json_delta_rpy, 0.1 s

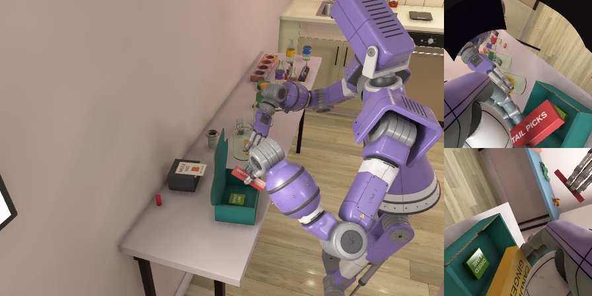R 434 -83 196, 48 8 -87, -10 99 4, 80, tips 15 0 125, 21 95 126, 4 96 126, -12 91 122. L 405 216 286, 48 -13 -87, 26 96 0, 27, tips 15 -27 124, 21 -69 125, 4 -69 125, -13 -69 122. Base. Camera 309 1124 1023, 16 -81 -57, -98 -18 -2

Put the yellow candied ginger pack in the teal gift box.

{"right": {"position": {"x": 4.5, "y": 18.1, "z": -10.3}, "rotation": {"roll": 0.1, "pitch": 0.1, "yaw": -0.8}, "grip": 0.68}, "left": {"grip": 0.13}}
